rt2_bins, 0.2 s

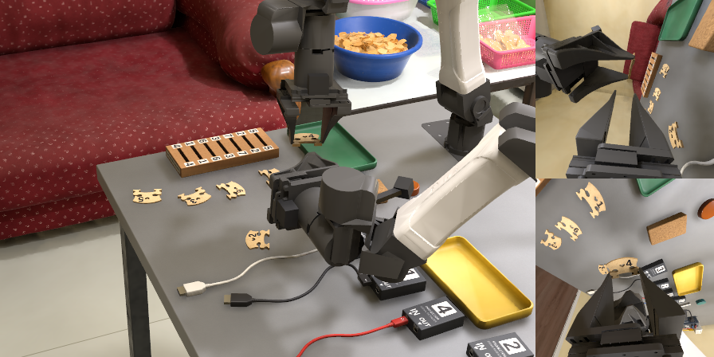R 404 -220 126, 8 23 -97, -97 25 -2, 45. L 427 -142 122, 3 -100 3, 3 -3 -100, 28. Camera 890 871 797, -31 -79 -53, -94 35 2

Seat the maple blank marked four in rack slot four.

0 126 128 134 127 129 134 110 115 99 123 129 129 125 160
